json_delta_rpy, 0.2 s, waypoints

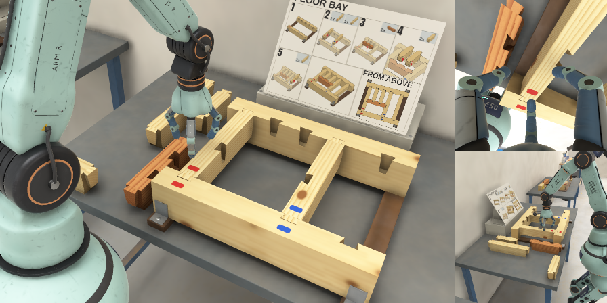R 355 -73 165, 0 -1 -100, -2 -100 1, 78, tips 0 -47 147, 41 24 146, -40 24 146. Base. Camera -373 -542 823, 69 36 -62, 48 -88 3

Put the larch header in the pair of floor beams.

{"arm": {"position": {"x": -14.0, "y": 53.4, "z": -16.7}, "rotation": {"roll": 0.6, "pitch": 0.0, "yaw": 0.0}, "thumb": {"thumb_x": 0.0, "thumb_y": 0.6, "thumb_z": 0.1}, "index": {"index_x": 0.3, "index_y": 0.3, "index_z": 0.0}, "middle": {"middle_x": -0.3, "middle_y": 0.2, "middle_z": 0.0}}, "base": {"forward": 0.0, "left": -0.1, "turn_left": 0.0}}
